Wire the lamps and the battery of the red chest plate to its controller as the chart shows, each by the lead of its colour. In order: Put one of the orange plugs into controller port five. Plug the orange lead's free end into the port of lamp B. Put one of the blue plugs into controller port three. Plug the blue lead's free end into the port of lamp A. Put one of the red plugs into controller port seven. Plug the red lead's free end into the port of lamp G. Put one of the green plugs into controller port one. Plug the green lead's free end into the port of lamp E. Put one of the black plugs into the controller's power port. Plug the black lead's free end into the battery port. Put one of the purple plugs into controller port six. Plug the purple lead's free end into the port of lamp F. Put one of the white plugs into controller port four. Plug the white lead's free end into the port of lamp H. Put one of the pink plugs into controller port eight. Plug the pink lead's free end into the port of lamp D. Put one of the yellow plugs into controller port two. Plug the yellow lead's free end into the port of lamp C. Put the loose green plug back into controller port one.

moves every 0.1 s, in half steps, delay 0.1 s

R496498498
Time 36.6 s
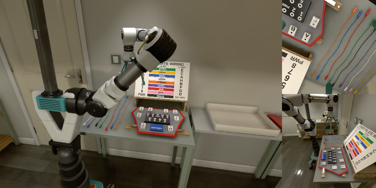C527 R483599485500600500401500516175t500404700i583548700m417548700e518526402

R498494497
R498486497e497488492
R498474497e488470489
R496462495502500499500e483450485
R496450495e482438487
R496440498e482430487
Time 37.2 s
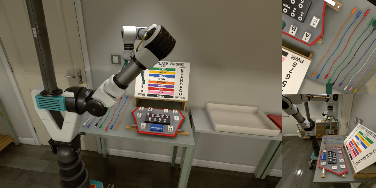C527 R483595484500600500401500516175t500404700i583548700m417548700e515519400

R496430498e480426488
R497430500e481428489
R497434500e485432491
R499440498e489436493
R497442500e492438493
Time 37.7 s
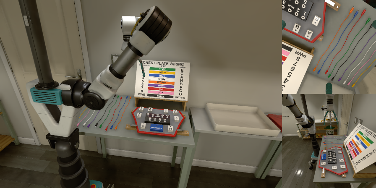C527 R483583484500600500401500516175t500404700i583548700m417548700e510504399

R497444500e493440495
R496444498e493440495
R496444498e493440495
R497444500e496440495
R497442500e496440495
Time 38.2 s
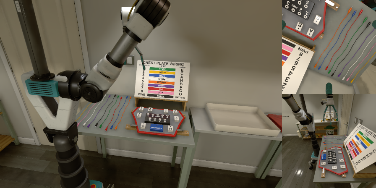C527 R483572484500600500401500516175t500404700i583548700m417548700e507491398

R499442498e498440497
R499442498e498440497
R496440498e498440497
R496440498e496440498
R496440498e496440498
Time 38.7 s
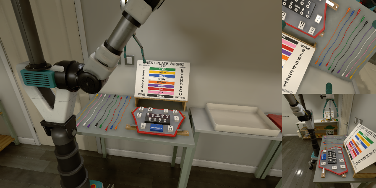C527 R483561484500600500401500516175t500404700i583548700m417548700e506479398

R497442500e496440498
R497442500e496440498
R497444500e498440497
R496440498500500500500e496440498
R498440497e495440497
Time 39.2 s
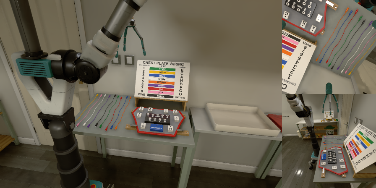C527 R483550485500600500401500516175t500404700i583548700m417548700e504466398

R498442497e495440497
R498450497e498442497
R496460498e499448498
R496472498e497462500
Re499480498
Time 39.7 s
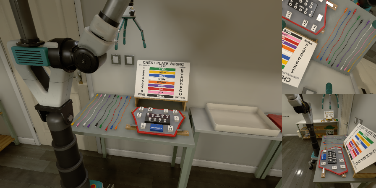C527 R483540484500600500401500516175t500404700i583548700m417548700e502454398

hold
hold
hold
Rt500504500i497498500m503498500
Rt500506500i493496501m507496501
Rt500523506i480489506m520489506
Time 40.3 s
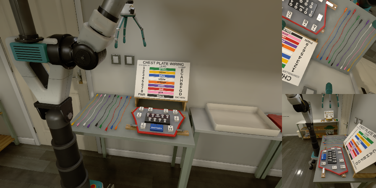C527 R483539485500600500401500516175t500406700i581547700m419547700e501453398

Rt500523505i480489505m520489505
Rt500523504i480488504m520488504
Rt500521502i480488503m520488503
Rt500519501i483490501m517490501
Rt500515500i487492500m513492500
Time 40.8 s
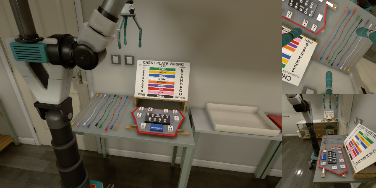C527 R483539485500600500401500516104t500442706i551529706m449529706e501453398

Rt500510498i492496498m508496498
Rt500508498i493496498m507496498
Rt500508498i493496498m507496498
Rt500508497i493496497m507496497
Rt500508497i494496497m506496497
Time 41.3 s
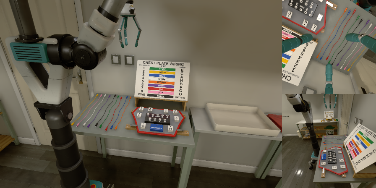C527 R483539485500600500401500516070t500459703i536521704m464521704e501453398

Rt500508497i494497497m506497497
Ri495497497m505497497
Rt500503499
R495496497i498499499m502499499
R493496495
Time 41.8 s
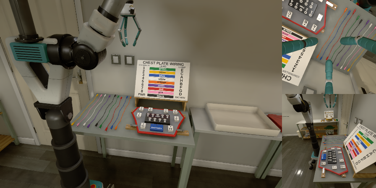C527 R483539485500600500401500516050t500469700i527516699m473516699e501453398

hold
hold
hold
hold
B497500500
B488499500
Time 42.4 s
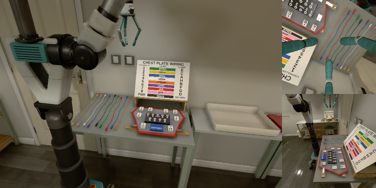C527 R482539484500600500401500516050t500469700i527516699m473516699e501453397

R496496495 B473498500
B458497501
B448496501
B444496501
B447496500
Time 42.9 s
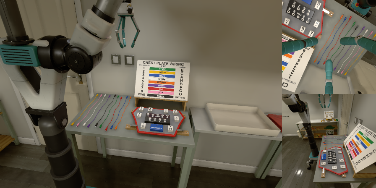C527 R480538465500600500401500516050t500469700i527516699m473516699e500453375

B456497500
B470498500
B487498500
B498492501
B501479502
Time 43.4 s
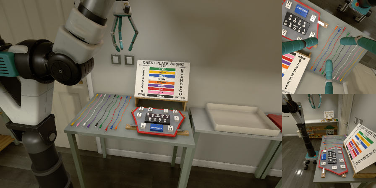C527 R479538448500600501401500516050t500469700i527516699m473516699e499453363

B500464503
B500453504
B501449505
B500451505
B500461504
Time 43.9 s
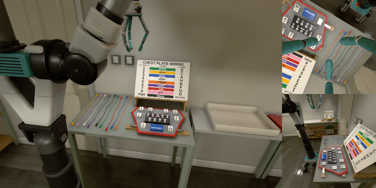C527 R499538447500600500401500514050t500469700i527516699m473516699e523454360

B500475502
hold
hold
hold
hold
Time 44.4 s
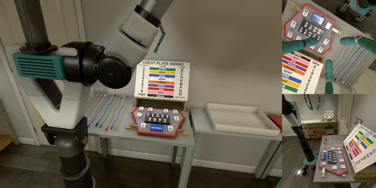C527 R508539447500600500401500514050t500469700i527516699m473516699e526451361

hold
hold
hold
hold
hold
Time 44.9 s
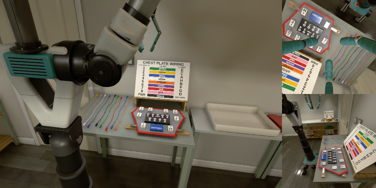C527 R508538447500600500401500514050t500469700i527516699m473516699e529453360

hold
hold
hold
hold
hold
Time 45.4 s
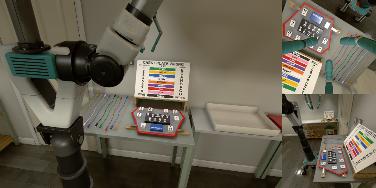C527 R507538447500600500401500514050t500469700i527516699m473516699e528453360

R499500498
R500504500504498505500
R502512503506496511500e526518487
R505524506512494521500e538528477
R508538514516494530500e549538471
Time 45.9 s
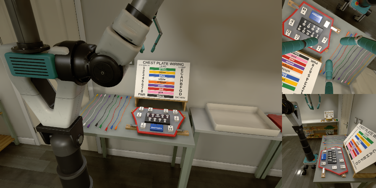C527 R507540447497600502401497513050t500469700i527516699m473516699e530454359

R508548519523492538500e565554463
R508558527531492545500e577568459
R506568533539492548500e586584454
R504576540546494551500e592598452
R501582546548498551500e595614455
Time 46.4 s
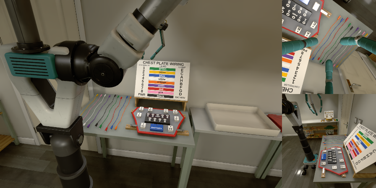C527 R508550454469593519406468504050t500469700i527516699m473516699e544467352

R496588549551504549500e594628461
R493594552552508546500e591640466
R486602550548514541500e584648474
R478612546543518535500e574652484
R467620539537520527500e565652495
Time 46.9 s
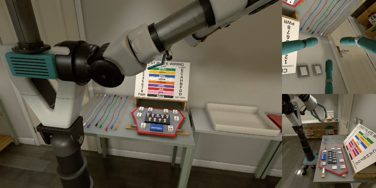C527 R506567466443567548421440491050t500469700i527516699m473516699e562493346

R458626531528520519500e555650502
R448626518518518513500e543640512
R439624507511516507500
R432618498502512503500
R431608491499510498500
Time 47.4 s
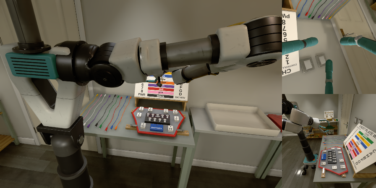C527 R497591472442550564428431489049t500469700i527516699m473516699e571520349

R435594486495506497500
R443574484
R453554483495500497500
R468532489
R481516495
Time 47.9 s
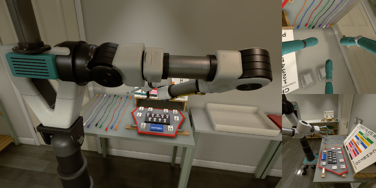C527 R486608469445553565427432493049t500469700i527516699m473516699e572533354

hold
hold
hold
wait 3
R494494505
R493494508
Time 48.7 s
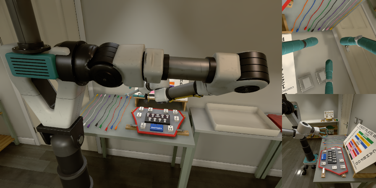C527 R485610468445553564427432493049t500469700i527516699m473516699e572534354

hold
hold
hold
hold
hold
R497496505
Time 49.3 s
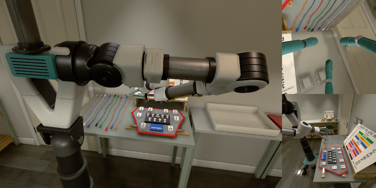C527 R485609469445553564427432493049t500469700i527516699m473516699e572534355

R498498514500504497500
R501504527500508497500
R504512543502514496500
R506524556501518494500
R504538566497522492500e497574541
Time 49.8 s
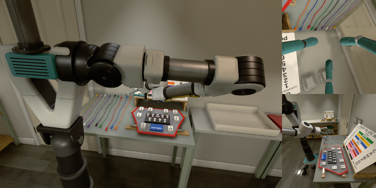C527 R487611474449554567425434497049t500469700i527516699m473516699e572540357

R496554569490522487500e493584559
R481570563483518482500e487592574
R465586549476512476500e478596591
R444598529468502472500
R423600505460490466500
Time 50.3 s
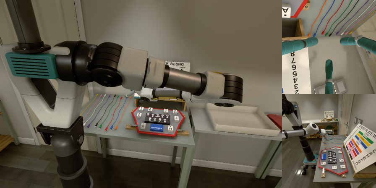C527 R484626486463566566419443512049t500469700i527516699m473516699e569559373

R407598482455476459500
R398588459451462455500
R397574439450452453500
R407556425450444450500
R424538417453438451500
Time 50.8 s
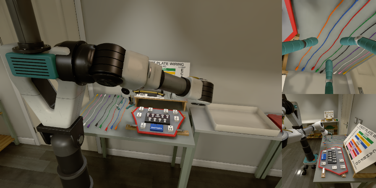C527 R467646477474591533404472504049t500469700i527516699m473516699e558571400

R442522418459438451500e436494622
R460508424464442457500
R476500437470450462500
R487494452476460470500
R494494467484472480500
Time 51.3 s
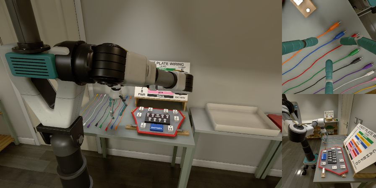C527 R460649461495600504404496471049t500469700i527516699m473516699e546570420

R498494481490484487500
hold
hold
R498498497
hold
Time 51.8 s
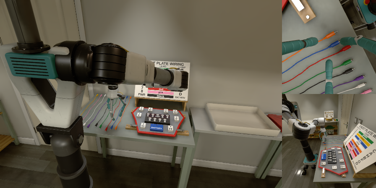C527 R461649459500600500407500464049t500469700i527516699m473516699e544570424

hold
hold
hold
R498500497
R498500494
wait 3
R499498498
hold
hold
R499554508498502501500
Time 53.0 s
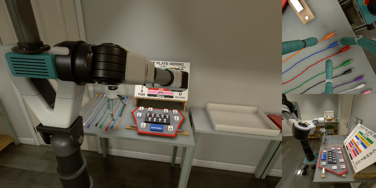C527 R461649458500600500407500464049t500469700i527516699m473516699e544570423

R502600516494502502500
R502602516
R503564510
hold
R499506498
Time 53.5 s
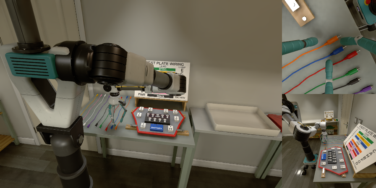C527 R461663461499600497406498465049t500469700i527516699m473516699e542575422

hold
hold
R499510508481500502500
R498520517461500506500
R498528527445500508500
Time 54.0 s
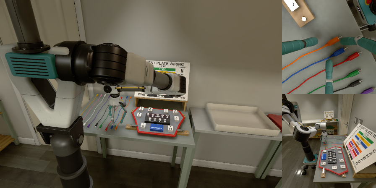C527 R461664461499600493406496465049t500469700i527516699m473516699e540575424

R496528527441500509500
R495518517457500506500
R493508508475500504500
hold
R499498498
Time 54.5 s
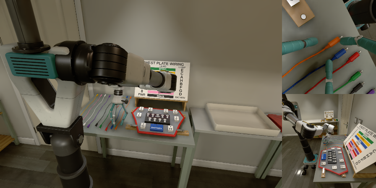C527 R461668463494593463407482468049t500469700i527516699m473516699e532576432

hold
hold
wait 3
R499502498
hold
R498504497
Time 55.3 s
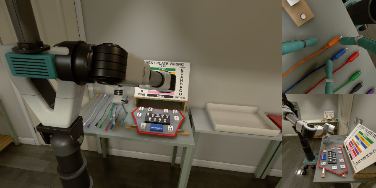C527 R461669463494593463407482469049t500469700i527516699m473516699e532576432

R496504498
R496504498
R497504500
R499504498
R499506498
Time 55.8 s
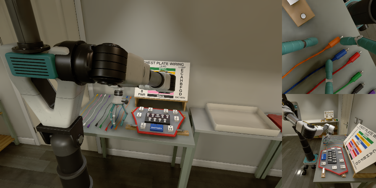C527 R461670463494593463407482469049t500469700i527516699m473516699e531577432

R498506497
R499498498
hold
hold
Rt500499500
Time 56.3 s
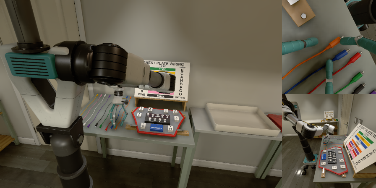C527 R461670463494593463407482469049t500469700i527516699m473516699e531577432

R498498497m499499501
hold
hold
hold
R498482484529500495500
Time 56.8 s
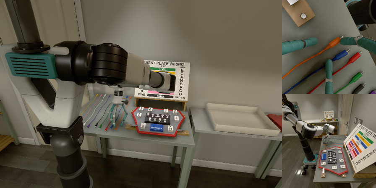C527 R461670463494593463407482469050t500468700i527516699m473515700e532577431

R495464471561500490500e569482448
R493454462571500490500e575480440
R488462469553500496500m500500499e550484457
R489478483527500499500e525492477
hold
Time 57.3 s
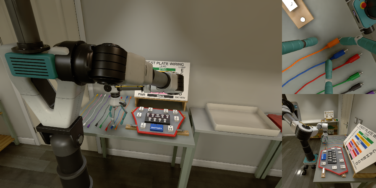C527 R461665460499600495406497465050t500468700i527516699m473515700e541574424

Rm500501500
hold
hold
R499498498
Rt500501500i503501500m501499500
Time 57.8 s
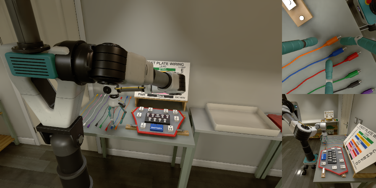C527 R460665460499600497406498465050t500468700i527516699m473516699e542574424

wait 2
Ri503502500
Rt500501500m501500500
hold
Ri503502500
hold
Rt500501500m501499500
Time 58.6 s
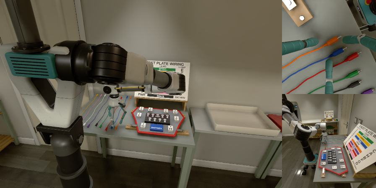C527 R461665460499600497406498465052t500470700i533519699m474515699e542574424

Ri503502500
hold
Rt500501500i503502500
Ri503502500m501500500
hold
Rt500501500
R498502501t500503501m503498501
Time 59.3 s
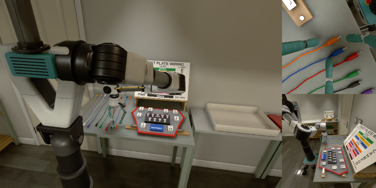C527 R461665460499600497406498465054t500472700i538522699m476514699e542574424

R501510507
R500518513t500503501m503498501
R501524517t500503501m503498501
R501524514t500504501m503498501
R500522510t500504500m504498500
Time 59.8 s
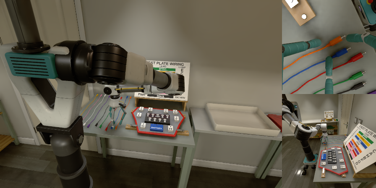C527 R461668463499600497406498465047t500477701i538522699m481511701e540575424

R498516504t500506500m505497500
R498512501t500506500m505497500
Rt500506500m505497500
Rt500507499m505497500
Rt500507499i500500501m506497499
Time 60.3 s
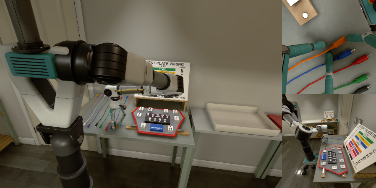C527 R461671464499600497406498465036t500487701i539523699m488507701e540576424

Rt500507499m506496499
R497498500497500500500t500504499i499499501m505497499
R498496501488500502500i498498501
R499492506477500503500i498497500
R500490510465500505500
